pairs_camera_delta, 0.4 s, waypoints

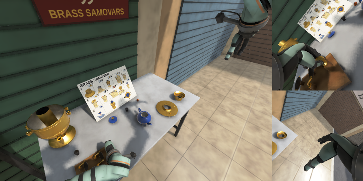R 387 -144 438, -1 77 63, 81 -37 46, 81, tips 13 -10 103, 18 89 104, 3 90 105. L -142 321 597, -18 60 78, 58 71 -41, 2, tips 13 -31 104, 20 -44 106, 6 -45 105. Base. Camera 693, 1 -78 -63

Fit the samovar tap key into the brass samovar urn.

R: position x=+0 y=+0 z=+0 rotation rx=-0.2 ry=-0.2 rz=-0.1 | L: position x=-20 y=-39 z=-31 grip=-2 thumb thumb_x=+1 thumb_y=-9 thumb_z=-3 index index_x=-1 index_y=+6 index_z=-2 middle middle_x=-1 middle_y=+4 middle_z=-2 | base forward=+0 left=+0 turn_left=+0.0
